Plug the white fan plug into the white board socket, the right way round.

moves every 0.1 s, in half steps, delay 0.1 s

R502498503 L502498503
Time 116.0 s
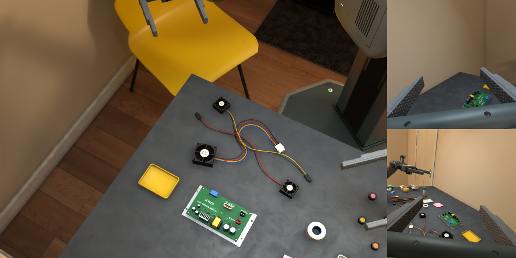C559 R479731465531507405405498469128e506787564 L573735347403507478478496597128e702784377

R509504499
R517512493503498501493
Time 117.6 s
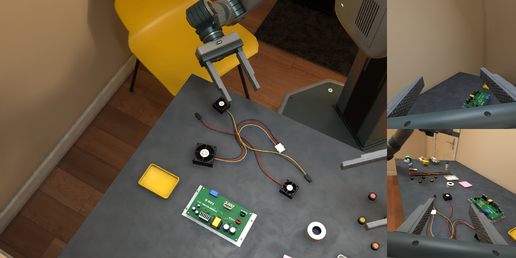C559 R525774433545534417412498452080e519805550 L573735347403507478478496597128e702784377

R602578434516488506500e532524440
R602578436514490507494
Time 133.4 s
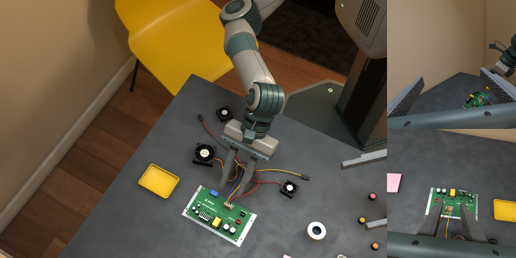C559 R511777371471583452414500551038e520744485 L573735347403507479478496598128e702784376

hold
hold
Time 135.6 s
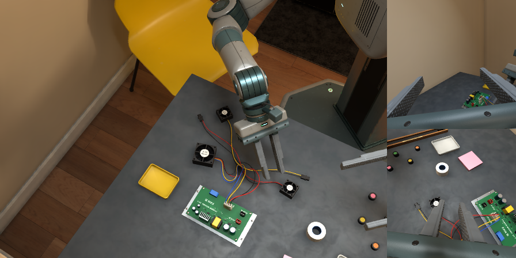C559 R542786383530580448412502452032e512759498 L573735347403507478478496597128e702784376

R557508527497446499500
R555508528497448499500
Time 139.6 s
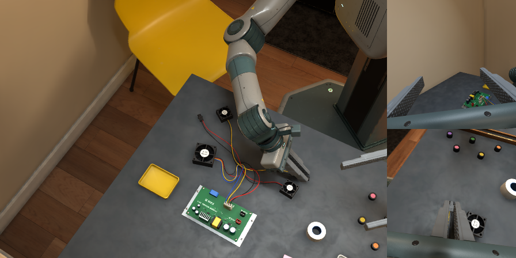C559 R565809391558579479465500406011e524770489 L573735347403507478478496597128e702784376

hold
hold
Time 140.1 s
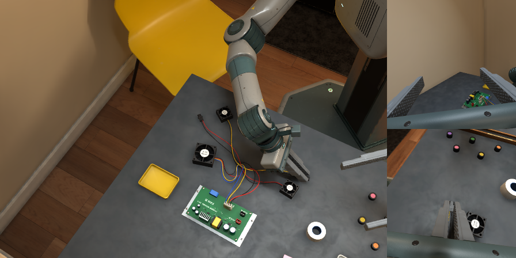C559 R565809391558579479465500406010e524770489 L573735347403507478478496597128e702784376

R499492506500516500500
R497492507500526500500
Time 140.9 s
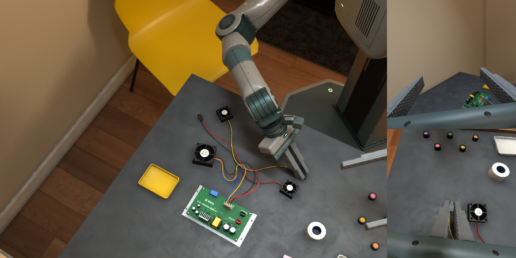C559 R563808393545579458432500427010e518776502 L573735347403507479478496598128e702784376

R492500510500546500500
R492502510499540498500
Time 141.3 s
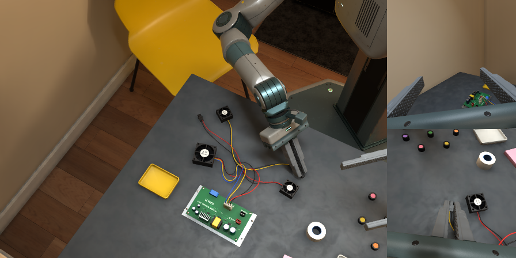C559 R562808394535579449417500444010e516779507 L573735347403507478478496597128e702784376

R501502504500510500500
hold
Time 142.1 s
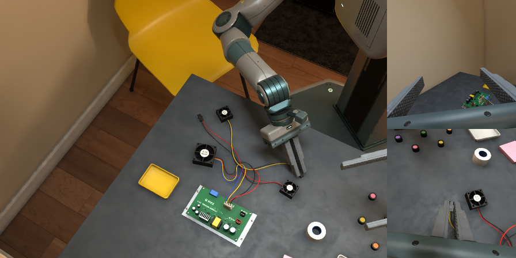C559 R562809394533579447415500448016e516780507 L573735347403507478478496597128e702784376

hold
hold
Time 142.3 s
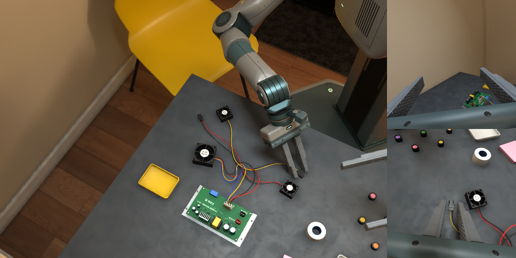C559 R562809394533579448415501448025e516780507 L573735347403507478478496597128e702784376

hold
hold
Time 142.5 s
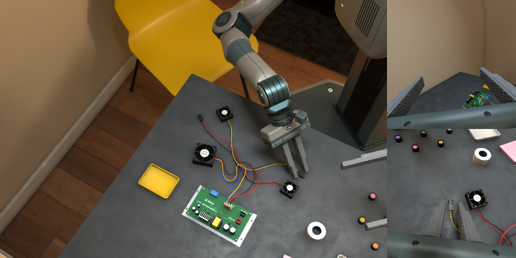C559 R562809394533579448415501448025e516780507 L573735347403507478478496597128e702784376

R499494503e505504497
R501488504
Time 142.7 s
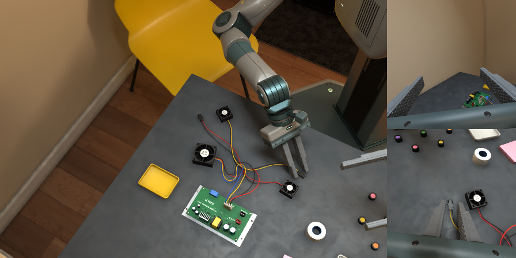C559 R562809394533579448415501448025e516780507 L573735347403507478478496597128e702784376

R499478506
R497462509
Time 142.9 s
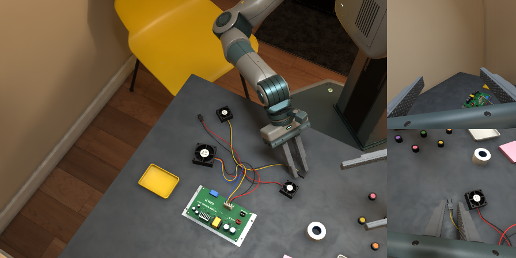C559 R562808394533579448415501448025e516780507 L573735347403507478478496597128e702784376

R492446517
R488432525
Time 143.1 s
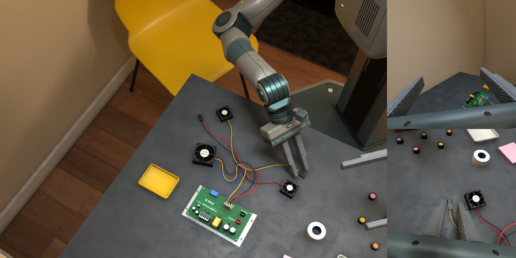C559 R561805395533579447415500448025e515778507 L573735347403507478478496597128e702784376

R486432529
R486444526
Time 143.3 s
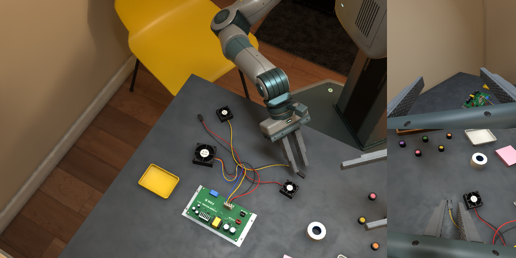C559 R560800396532579447415500448025e513775508 L573735347403507478478496597128e702784376

R490462521
R495476513
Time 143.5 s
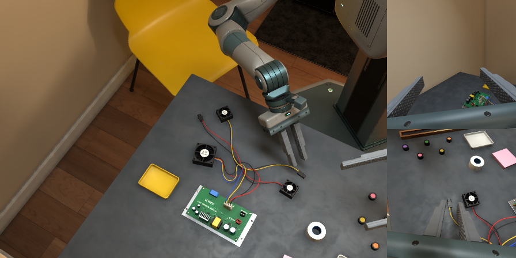C559 R559796398532579447415500448025e512773509 L573735347403507478478496597128e702784376

hold
hold
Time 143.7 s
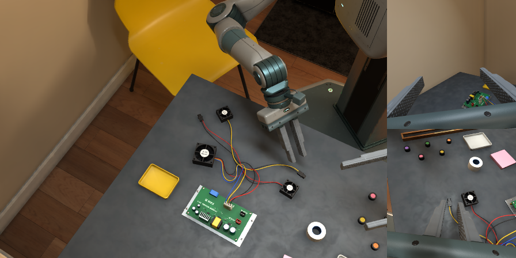C559 R558794399532579447415500448025e511773509 L573735347403507478478496597128e702784376

hold
hold
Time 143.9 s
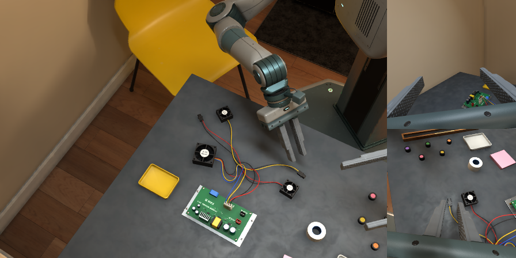C559 R558794399533579448415500448025e511773509 L573735347403507478478496597128e702784376

hold
hold
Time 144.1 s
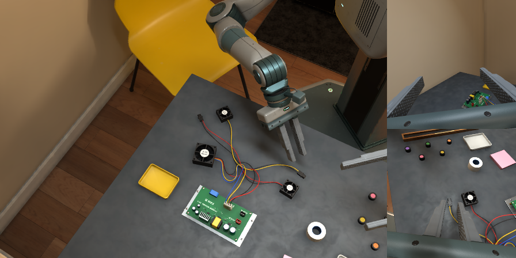C559 R558794399533579448415501448025e511773509 L573735347403507478478496597128e702784376

hold
hold
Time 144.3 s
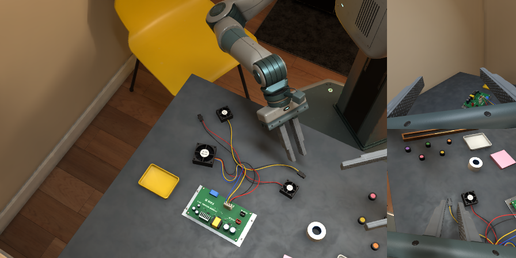C559 R558794399533579448415501448025e511773509 L573735347403507478478496597128e702784376

hold
hold
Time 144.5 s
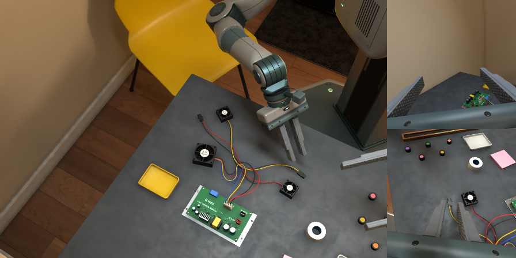C559 R558794399533579448415501448025e511773509 L573735347403507478478496597128e702784376

done
